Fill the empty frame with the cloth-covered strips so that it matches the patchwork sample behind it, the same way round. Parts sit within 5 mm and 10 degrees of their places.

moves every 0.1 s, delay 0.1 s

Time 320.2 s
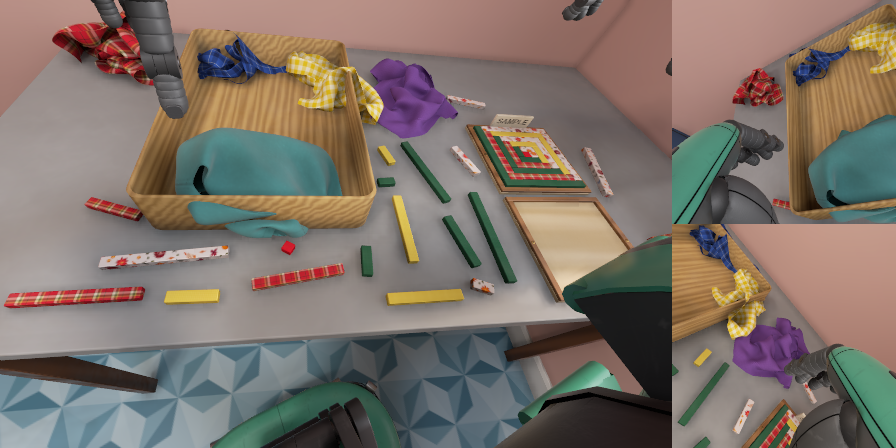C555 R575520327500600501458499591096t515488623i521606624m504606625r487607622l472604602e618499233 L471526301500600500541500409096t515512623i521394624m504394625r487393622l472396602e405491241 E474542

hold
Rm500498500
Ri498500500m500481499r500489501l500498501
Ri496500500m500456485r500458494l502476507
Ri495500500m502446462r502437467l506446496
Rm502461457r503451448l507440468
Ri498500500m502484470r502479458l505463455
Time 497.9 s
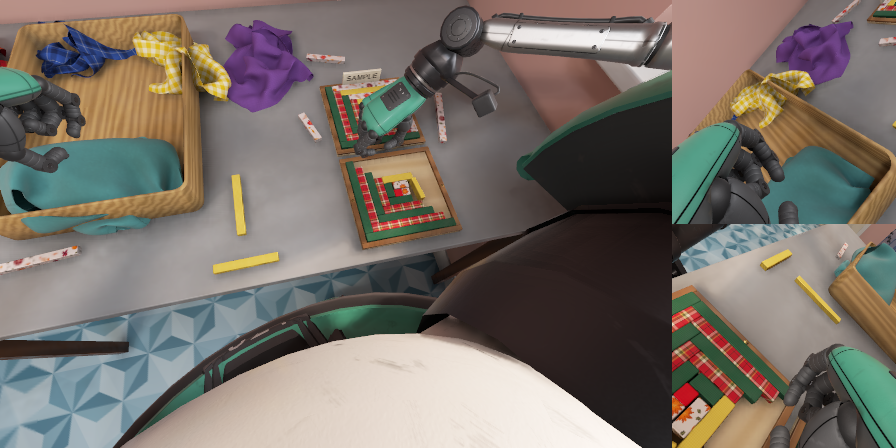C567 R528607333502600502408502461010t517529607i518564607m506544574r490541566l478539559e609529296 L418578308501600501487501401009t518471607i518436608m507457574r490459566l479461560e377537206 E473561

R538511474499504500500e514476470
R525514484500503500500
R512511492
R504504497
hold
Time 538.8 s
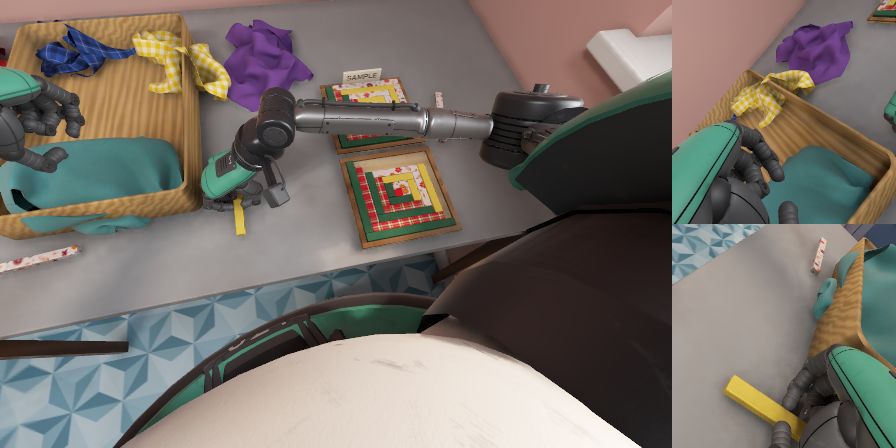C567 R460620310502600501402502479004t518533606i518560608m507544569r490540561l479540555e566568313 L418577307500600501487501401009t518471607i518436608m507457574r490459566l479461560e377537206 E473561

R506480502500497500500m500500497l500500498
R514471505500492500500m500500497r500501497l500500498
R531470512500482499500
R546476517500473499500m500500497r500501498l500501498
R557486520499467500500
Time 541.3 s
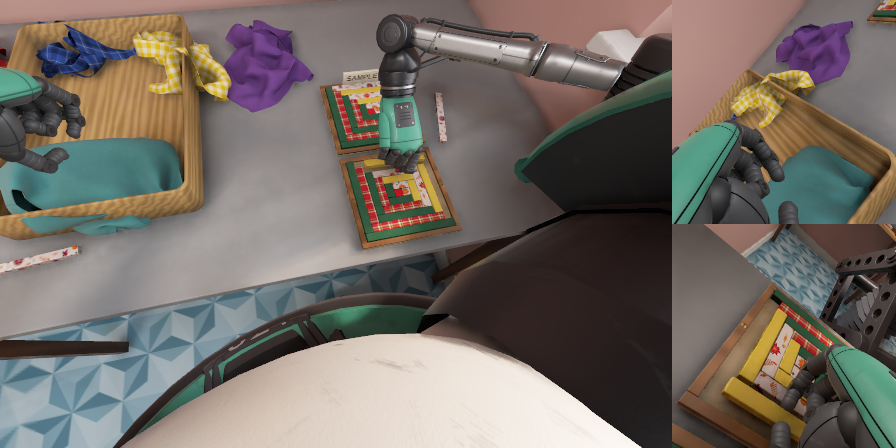C567 R537616336500600502522502402004t518533607i518559608m507545562r490542556l478542551e591548311 L418578307500600501487501401009t518471607i518436608m507457574r490459566l479461560e377537206 E473561

R496501492500500500500t500505498i501495498r499501500
R497500494t500502499i500498499r500501500
R499499498t500499500i500501500r500499500
Ri500502500r500499500
Rt500498500i500503500
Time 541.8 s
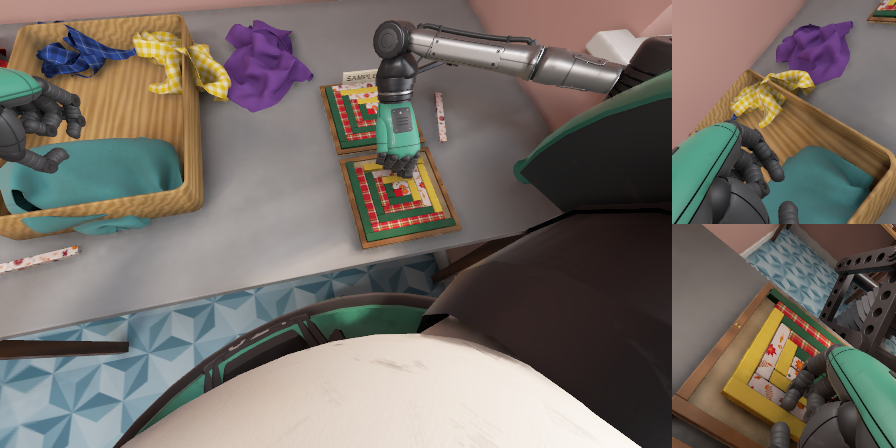C567 R536617334500600502522502402005t518532607i518559608m507545562r490542556l478542551e591549311 L418578307500600501487501401009t518471607i518436608m507457574r490459566l479461560e377537206 E473561

Rt499497500i499505500m500499504r500500503l500498503
Rm500499506r500499504
Rt500499500m500500506r500497504l501498506
Rm500500506r500499506l500500504
R500499500m500500505l500500502
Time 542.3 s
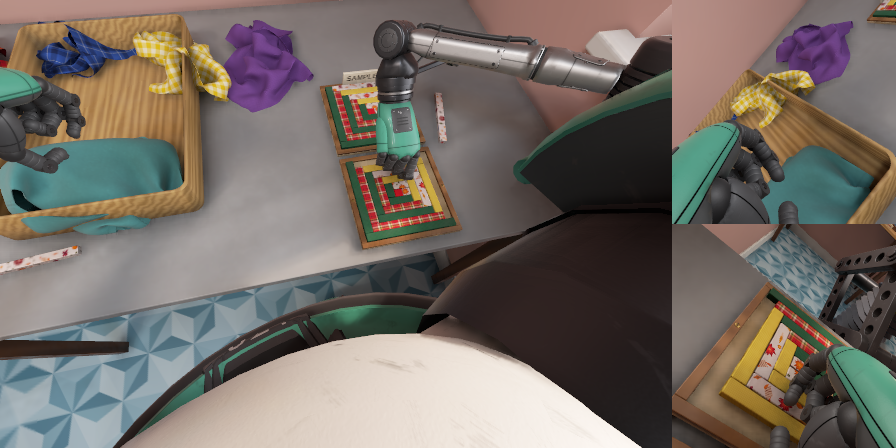C566 R536617334500600502522502402010t517529607i518564608m507544568r490540560l478540554e591548311 L418578307500600501487501401009t518471607i518436608m507457574r490459566l479461560e377537206 E473561

R500496499m500499504l500500502
R501492500500502500500r500500502
R505484506500509499500
R510478513501519498500l501500501
R517480522501531497500
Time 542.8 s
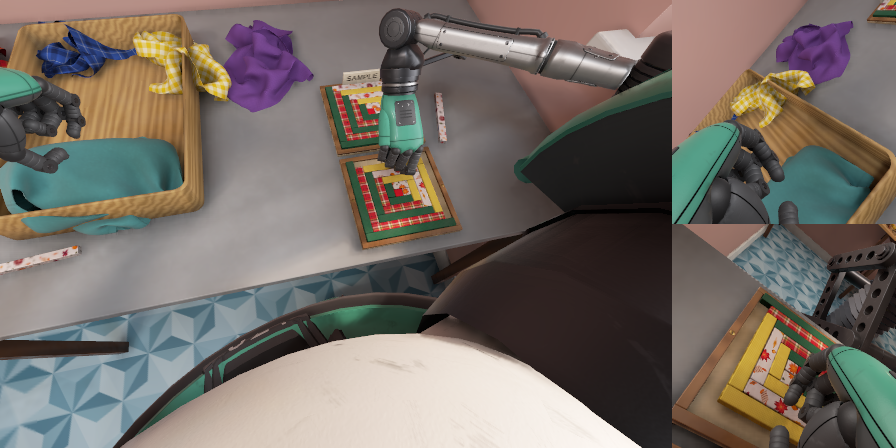C566 R537612335501600502514502401010t518529607i517565608m507543574r490540566l478540558e593547310 L418578307501600501487501401009t518471607i518436608m507457574r490459566l479461560e377537206 E473561

R522488527500541496500
R525495530499545496500l500499501
R526498531498546496500
R526500531498546496500
R526500530498546497500
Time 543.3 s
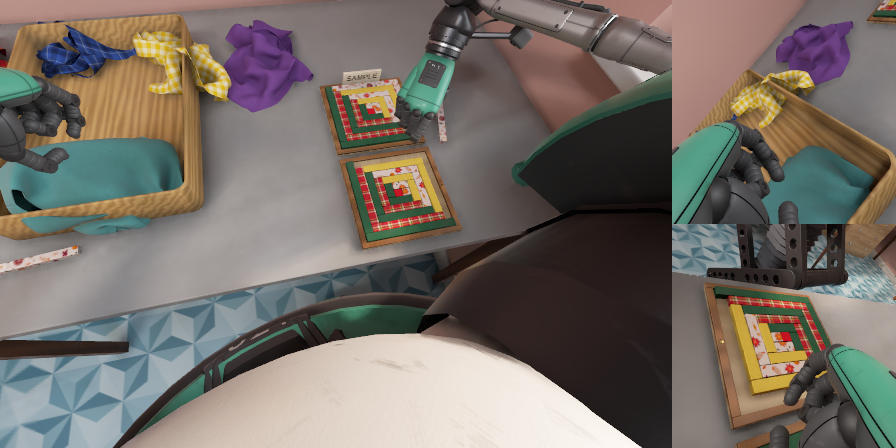C566 R549607349508600497444502417010t518529607i517565608m507543574r490540566l479539559e599542307 L418578307501600501487501401009t518471607i518436608m507457574r490459566l479461560e377537206 E473561

R525500530498546497500
R526502530497545497500
R525506529497543498500
R523511527497540499500e505494496
R517517519498530500500
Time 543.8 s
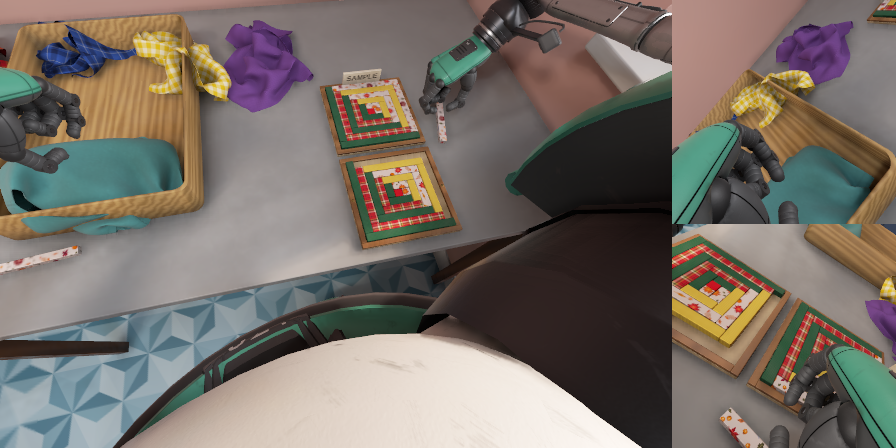C566 R562609364505599484402502482010t518529607i517565608m507543574r490540566l479539560e603539303 L418578307501600501487501401009t518471607i518436608m507457574r490459566l479461560e377537206 E473561

R511519512499519500500
R505514504500509500500
R502506501
hold
hold
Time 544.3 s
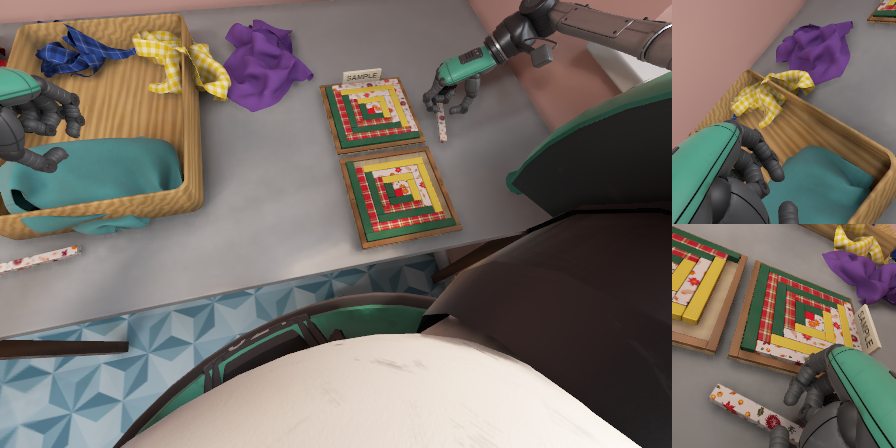C567 R566615368500598482400502507010t518529607i517565608m507543574r490540566l479539560e603539303 L418578307500600501487501401009t518471607i518436608m507457574r490459566l479461560e377537206 E473561

hold
R499505500
R499510500500499500500
R499511499
R500508499t500503500i501497500
R500504500t500505500i501495500
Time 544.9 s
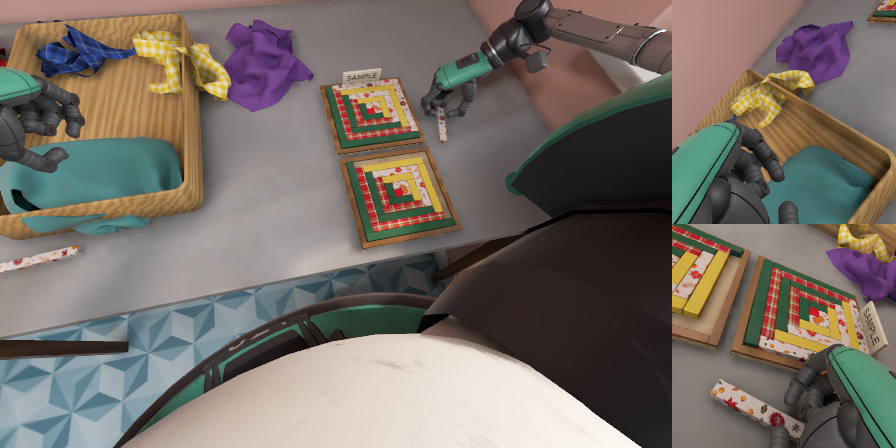C567 R565618368501598482400502506010t518529607i517565608m507543574r490540566l479539560e602540303 L418578307500600501487501401009t518471607i518436608m507457574r490459566l479461560e377537206 E473561

R500502500
Ri500495500
Rt500498500i500499500
Rt500499499i500498499
Rt500502498i500497498m500500498r500501498l500501498
Rt500502498m500500497r500500497l501500497
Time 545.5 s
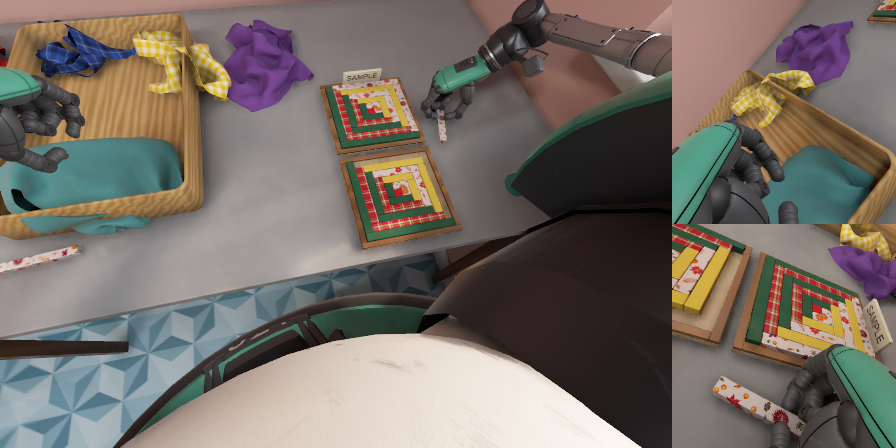C567 R565619368501598482400502506004t518532606i518559608m507543574r490540566l479539559e602541304 L418578307501600501487501401009t518471607i518436608m507457574r490459566l479461560e377537206 E473561

Rt500504498i501496498m500500497r500500497l501500497
R500499500i501495498m500500497r500500497l501500498
R500496500t500505498i501494498m500500497r500500497l500500498
R500491499m500500497r500500497l500500498
R499479493500499500500t500506497i501493496m500500497r500500497l500501498
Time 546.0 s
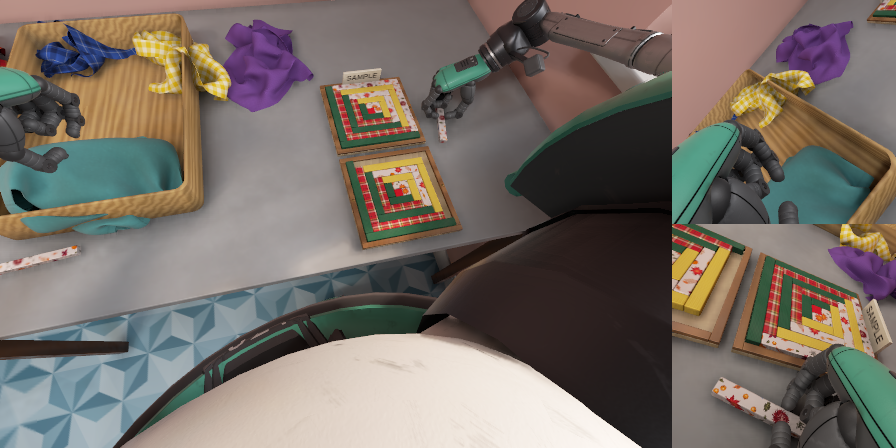C567 R565618368501598482400502506003t518533606i518559608m507543568r490540561l479539555e602541303 L418578307500600501487501401009t518471607i518436608m507457574r490459566l479461560e377537206 E473561

R497469484500497500500
R493469464500494500500m500500497r500501498l500501498
R490476446499491501500
R489486434498489501500
R488495432499488500500i501493497m500501499r499501498l500501499
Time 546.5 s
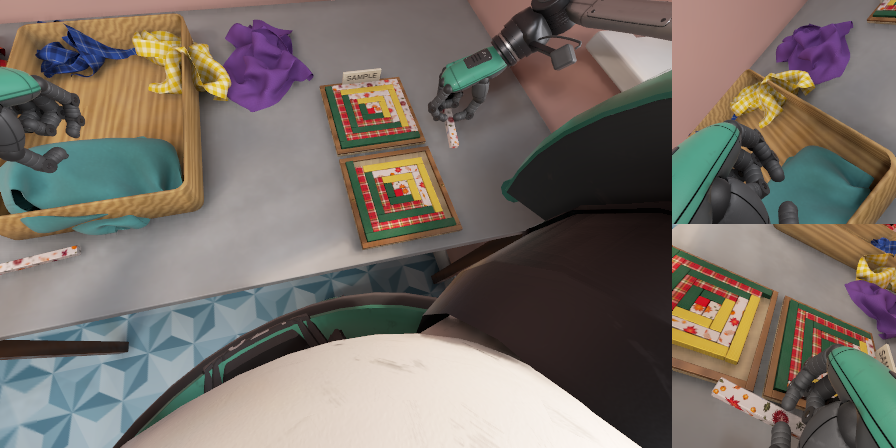C567 R562606352503598482400502496003t518533607i518559608m507543564r491541558l479540552e610528295 L418578307501600501487501401009t518471607i518436608m507457574r490459566l479461560e377537206 E473561

R488505434499488500500
R489511440498489501500
R493517457498493501500m500501499r500502499l500501499
R496519474499496501500
R498514489
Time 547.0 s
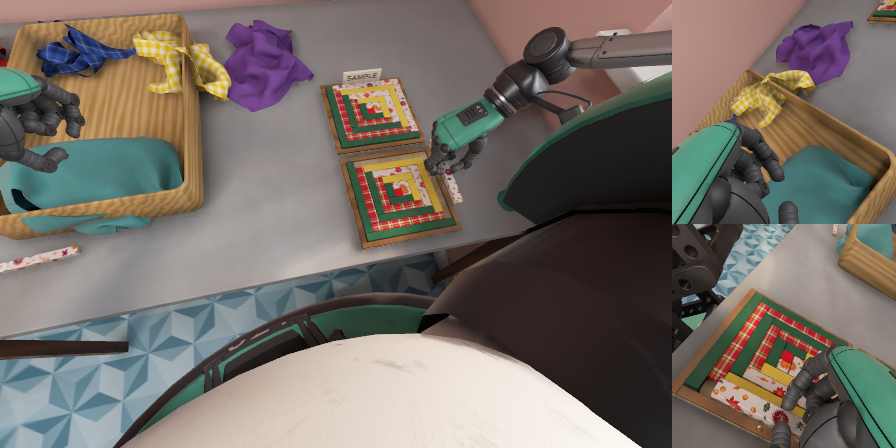C566 R558610324506598482402502479004t517533607i518559608m507545563r490543556l478542551e614514286 L418578307501600501487501401009t518471607i518436608m507457574r490459566l479461560e377537206 E473561

hold
hold
hold
R500504500
R501508500500501500500
R501509500
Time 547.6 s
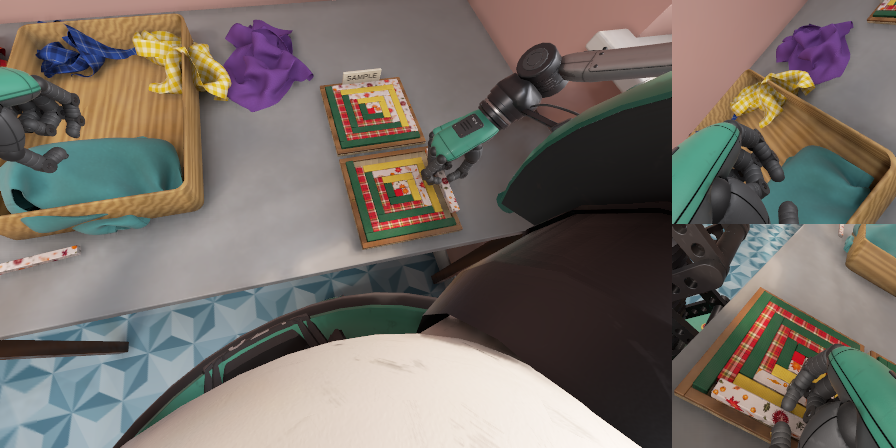C567 R557613322506598482402502478004t517533607i518559608m507545563r490543556l478542551e614515287 L418578307500600501487501401009t518471607i518436608m507457574r490459566l479461560e377537206 E473561

R500506499500501500500
R496502496
R494500493
R496501495
R499502498t500505498i501494497
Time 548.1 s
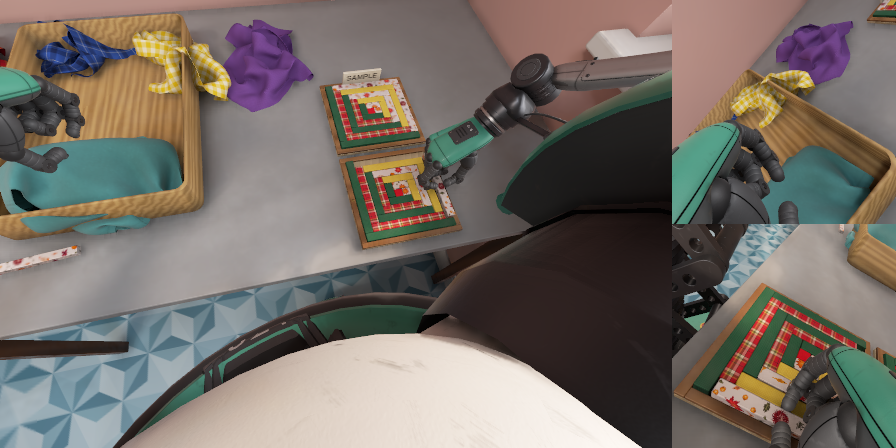C567 R556616321506598481402502479004t517533607i518559608m507545563r490543556l478542551e614516287 L418578307500600501487501401009t518471607i518436608m507457574r490459566l479461560e377537206 E473561

Rt500502499i500498499
Rt500499500i500501500
R500499500t500498500i500502500
Rt500497500
Rt500497500i499505500m500499503r500499502l500499501
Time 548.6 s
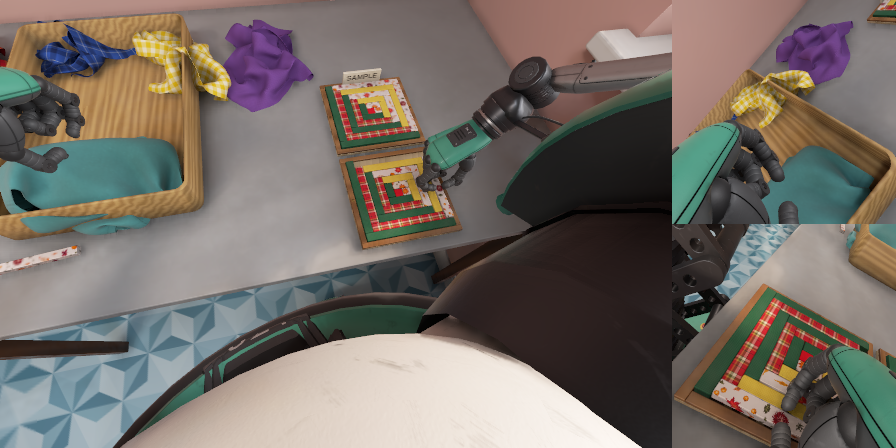C567 R556617320506598481402502479006t517532607i518560608m507545563r490543556l478542551e614516287 L418578307500600501487501401009t518471607i518436608m507457574r490459566l479461560e377537206 E473561

Rt500499500m500499507r500496503l501497503
R500500500m500498507r500499505l501497504
Rm499500506r500499504l501499505
R500499500m499500505r500501505l500500504 L499500499500498500500
R500496500l500499503 L491500495500489499500
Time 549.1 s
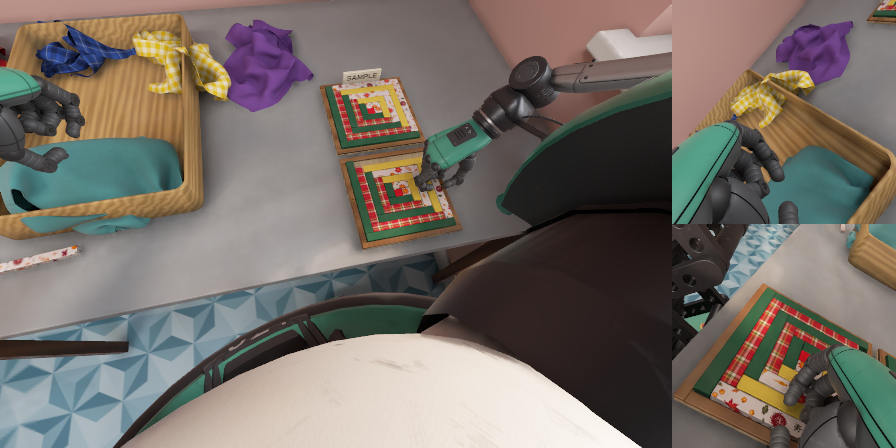C567 R556617321506598481402502479009t517530607i517565608m506543570r490541561l479539555e614516287 L418578307500600501487501401009t518471607i518436608m507457574r490459566l479461560e377537206 E473561

R500492500m500500502r500500503l500500502 L482500490500477497500
R500483499l500500502 L474500485500465495500
R500475499r500500502 L469500481500457495500
R500469500r500499501 L465502480501454495500
R501468502e503486486 L465506480502453495500
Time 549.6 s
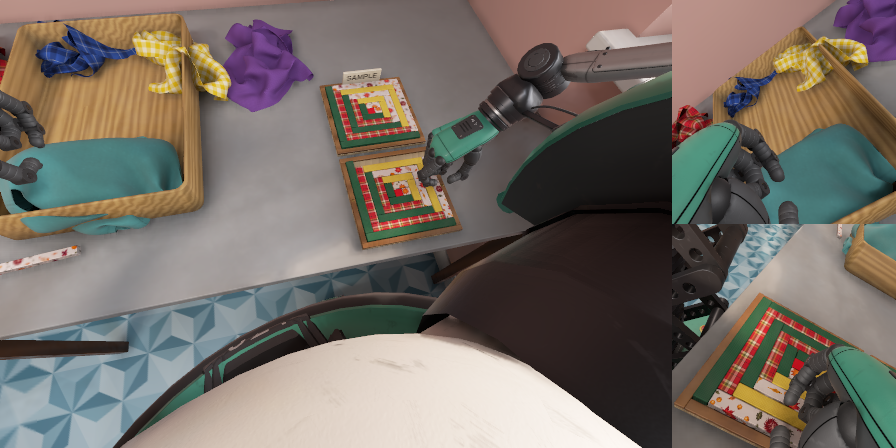C567 R556610321506598482402502479009t517530607i517565608m506543574r490541565l478539559e614512285 L408578302506600502532500405009t518471607i518436608m507457574r490459566l479461560e377535200 E473561

R508480509501501499500l501500500e502494491 L466511480503453496500
R517496517503502498500 L466515480503452497500
R525505525504503497500 L466522480503452497500
R527506528505503497500 L467529481504453498500
R524504524505502497500 L468539481504455499500e501512508
